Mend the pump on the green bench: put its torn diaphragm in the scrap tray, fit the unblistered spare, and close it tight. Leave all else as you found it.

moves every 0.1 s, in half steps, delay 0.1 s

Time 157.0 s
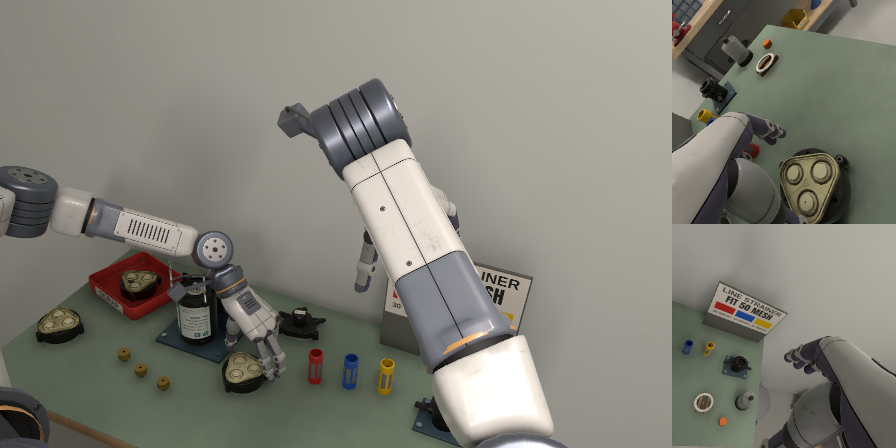C531 R524597397500600500567500574096t515488623i521606624m504606625r487607622l472604602e534585309 L474703466503600501421501562096t515511623i524396625m506396625r490460566l478461560e380626470

L494454502498484504500
L494456499498468504500e476454515
L494470499500452503500e474444516
L496488498500444503500e482444513
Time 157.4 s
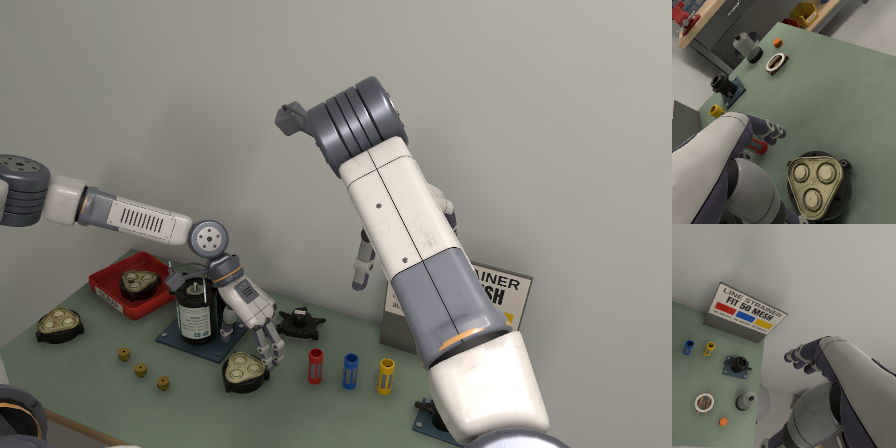C531 R523596398500600500567500574096t515488623i521606624m504606625r487607622l472604602e534585309 L472696467500600501415500553096t515511623i524396625m506396625r490460566l478461560e377620472

L496498498498440501500e493446510
L497498500499440498500
L497498500499444498500e498470504
L498498497500446500500e486508501
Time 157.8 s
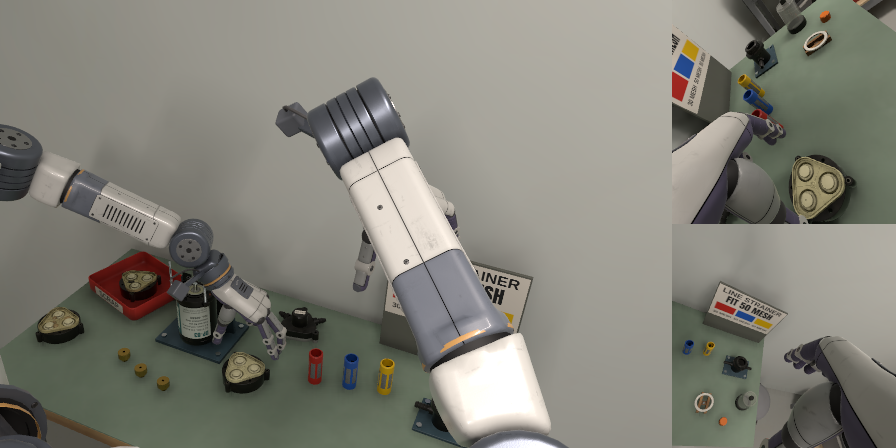C531 R523597397500600500567500574096t515488623i521606624m504606625r487607622l472604602e534585309 L471695467499600500401499517096t515511623i524396625m506396625r490460566l478461560e375609474

L498500497498446501500e478544496
L497500500500432500500e470578489
L495500504500414500500e480588482
L495498504502400499500
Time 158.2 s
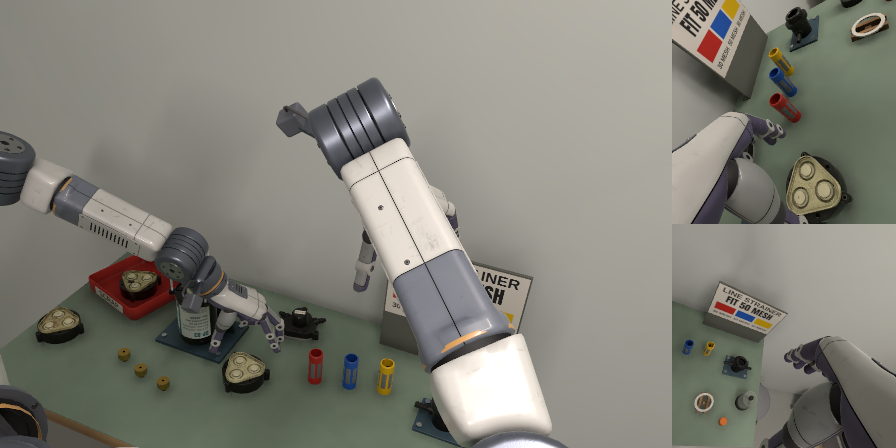C531 R523597397500600500567500574096t515488623i521606624m504606625r487607622l472604602e534585309 L471694466499600499402499479096t515511623i524396625m506396625r490460566l478461560e371615473

L497496502502396499500
L497498500502396499500e553544481
L496500498501396502500
L496502501501408502500
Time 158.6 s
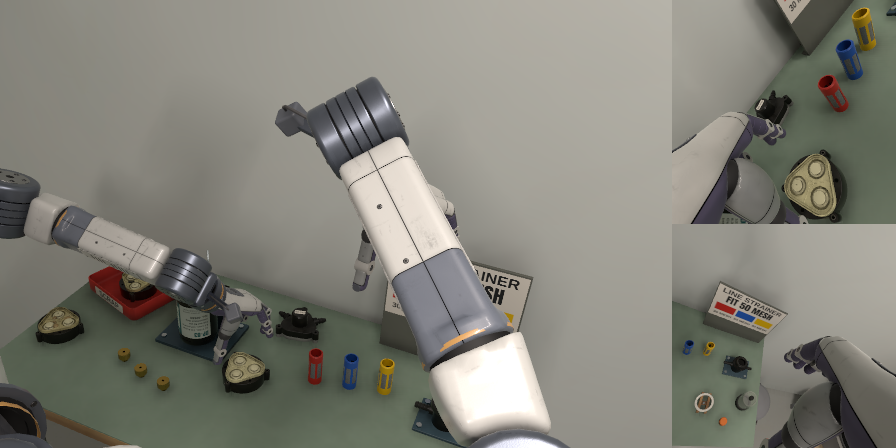C531 R523597397500600500567500574096t515488623i521606624m504606625r487607622l472604602e534584309 L470694466500600499438499422096t515511623i524396625m506396625r490460566l478461560e375628470

L496502498501424502500e559524480
L497502500501454502500
L499500498501480502500
hold
